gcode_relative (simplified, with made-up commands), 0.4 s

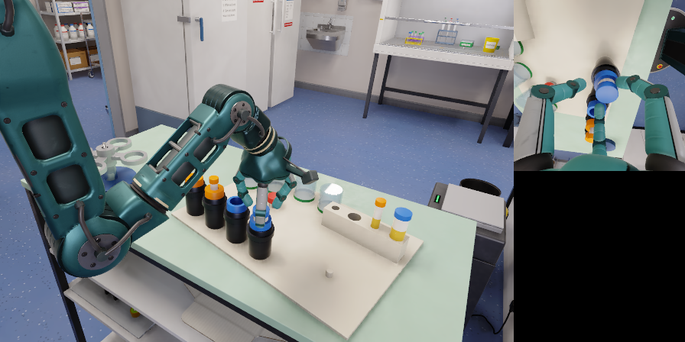R 402 -127 129, 13 8 -99, -79 61 -5, 51, tips 0 -32 152, 33 19 153, -28 16 152. Base. Camera -122 -372 528, 78 39 -48, 46 -89 3

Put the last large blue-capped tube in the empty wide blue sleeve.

G91 G1 X6.8 Y-11.9 Z45.8 A-0.2 B-0.1 C-2.5 S48.4
M100 (index) -6.4 -3.3 -1.4
